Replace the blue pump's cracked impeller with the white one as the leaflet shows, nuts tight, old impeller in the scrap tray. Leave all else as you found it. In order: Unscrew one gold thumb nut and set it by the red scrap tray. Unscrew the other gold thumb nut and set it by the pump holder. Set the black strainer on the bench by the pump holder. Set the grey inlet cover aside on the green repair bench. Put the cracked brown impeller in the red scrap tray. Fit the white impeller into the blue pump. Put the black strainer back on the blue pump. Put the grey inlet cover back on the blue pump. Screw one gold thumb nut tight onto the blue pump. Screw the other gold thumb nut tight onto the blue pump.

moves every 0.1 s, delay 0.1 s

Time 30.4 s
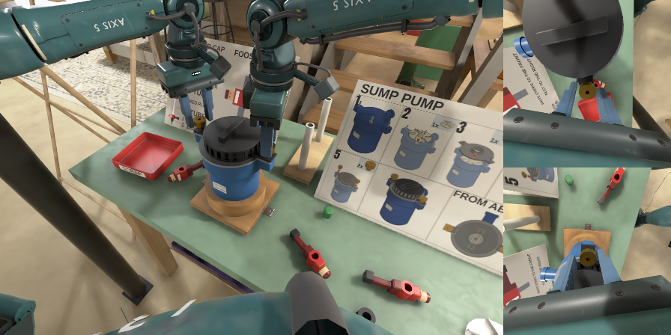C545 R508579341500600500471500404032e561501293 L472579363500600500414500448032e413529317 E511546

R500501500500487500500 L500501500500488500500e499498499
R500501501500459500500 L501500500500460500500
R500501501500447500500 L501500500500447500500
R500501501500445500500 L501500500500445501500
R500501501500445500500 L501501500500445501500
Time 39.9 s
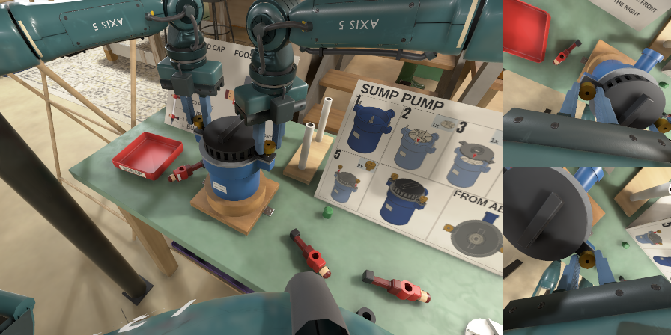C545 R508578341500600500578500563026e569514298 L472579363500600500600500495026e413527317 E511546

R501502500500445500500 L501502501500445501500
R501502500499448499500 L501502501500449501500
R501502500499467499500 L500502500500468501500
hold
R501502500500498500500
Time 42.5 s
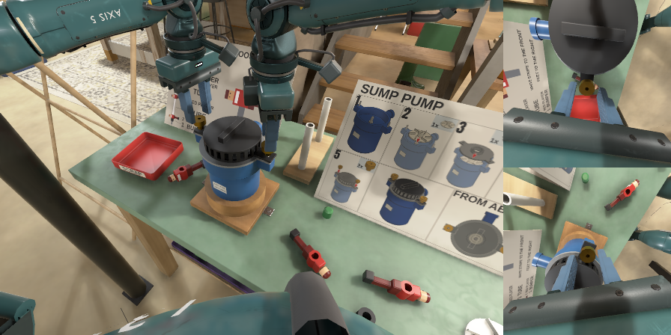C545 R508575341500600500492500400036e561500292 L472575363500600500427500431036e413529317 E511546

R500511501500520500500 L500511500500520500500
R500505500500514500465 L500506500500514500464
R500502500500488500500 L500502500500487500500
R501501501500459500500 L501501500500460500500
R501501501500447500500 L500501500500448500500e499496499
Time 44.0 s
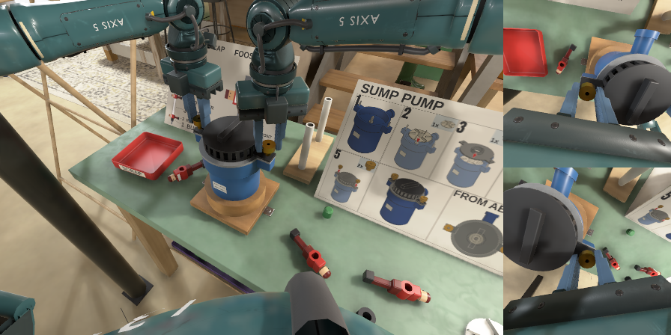C545 R508578341500600500593500536026e569513298 L472579363500600500593500465026e413528317 E511546

R500502500499445500500 L501501500500446501500
R500502500499444499500 L501501500500446501500
R500502500500448500500 L501501500500449500500e501495500
R500502500500468500500 L501501500500468500500
R500502500500488500500
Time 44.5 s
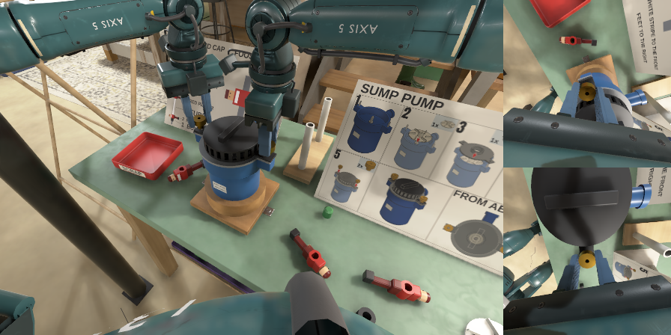C545 R508578341500600500524500597026e570517299 L472579363500600500582500557026e413526317 E511546

hold
hold
R500493501500508500510 L501492500500508500510
R500486501500518500500 L501485500500519500500
R500485500501534500500 L500485500500535500500
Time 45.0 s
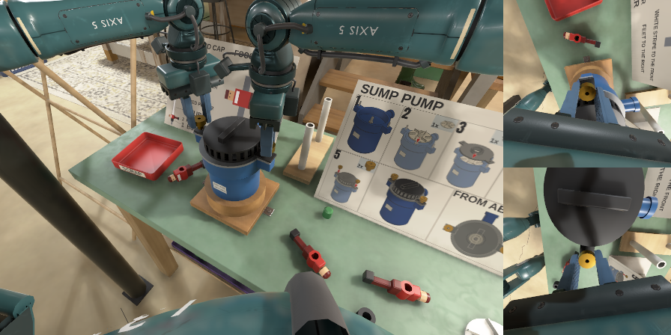C545 R508577341500600500528500596032e569515298 L473577363500600500585500553034e413525316 E511546

R500495499500547500500e497488496 L499495500500548500500
R500500500500553500500 L499501501500553500500
R500500501500554500500 L500501500500554500500
R501500500500554500500 L500499500500554500500
R501500500500554500500 L500500500500554500500
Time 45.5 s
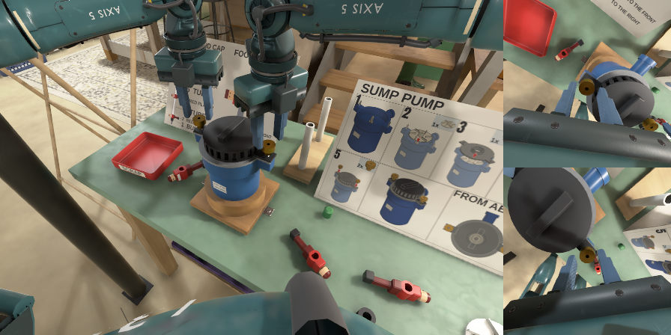C545 R508574341500600500593500537036e568510297 L473574363500600500594500465036e414526317 E511546

R500500500501554500500 L500501500499554499500
R500500500501554500500 L500500500499553499500e500500500
R500500500500554500500 L500500500500554500500
R500500500500554500500e493488495 L500500500500554500500
R500500500500554500500 L500500500500554499500
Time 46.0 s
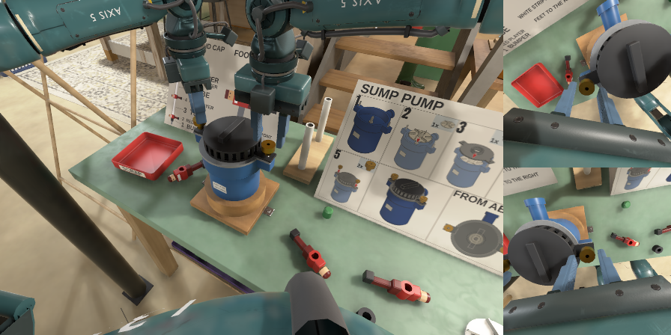C545 R508574341500600500579500438036e565505295 L472574363500600500517500402036e414528317 E511546

R500500500500554500500 L500500500500554499500
R500500500500554500500 L500500500500554500500
R500501501501551501500 L500502500500552500500
R500507500501539500500 L500508500500539500500
R500513499500526500496 L500513500499526500496
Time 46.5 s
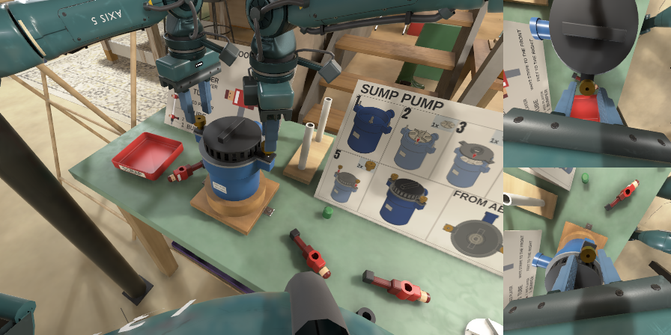C545 R508575341500600501492501400036e561500292 L472575363500600500427500432036e413530317 E511546

R500511500500520500500 L500511500499520500500
R501505501500514500464 L500505500500514500468
R500501500500488500500 L500501500501488500500e499496499
R501501501500460500500 L501501500500460500500
R501501501500447500500 L500501500500447500500
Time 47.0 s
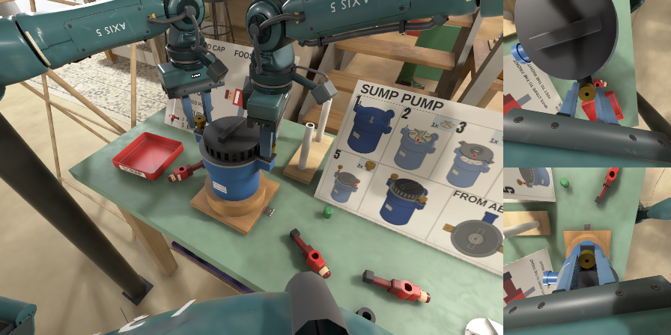C545 R508578341500600500485500401026e562502293 L472579363500600500423500436027e413530318 E511546

R500501501500445500500 L500501500500446500500
R500501501500445500500 L500501500500445501500
R500501501500445500500e505509504 L500501500500445501500
R500501501500445500500 L500501500500446500500
R500501501500445500500 L500501500500446500500
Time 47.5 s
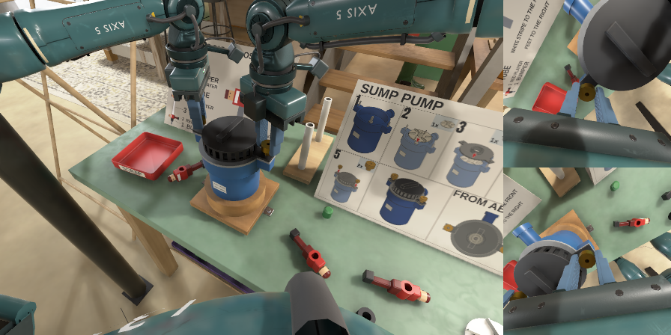C545 R508578341500600500578500437026e566507296 L472578363500600500516500401027e413530317 E511546

R500501501500444500500 L500501499500445501500e501495500
R500501501500444500500 L500501499500445501500
R500501500500444500500 L501501500500445500500
R500502500500445500500 L501501500500445500500
R500502500500446500500 L501501500500446500500
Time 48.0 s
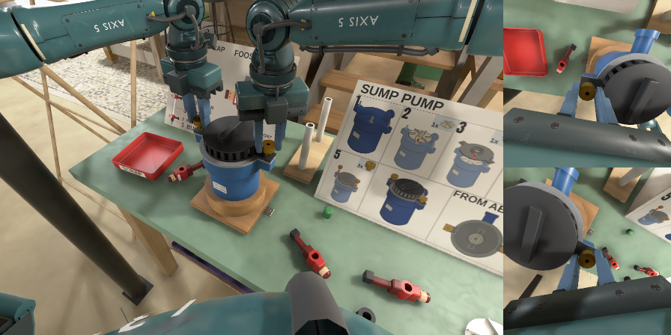C545 R508578341500600500593500536026e568513298 L472579363500600500593500464026e413528317 E511546

R500502500500445500500 L501501500500445500500
R500502500500445500500 L501501500500444501500e502494500
R500502500500445500500 L501501500500445501500
R500502500499445500500e500506502 L500501501500446501500
R500502500499446499500 L500501501500446500500
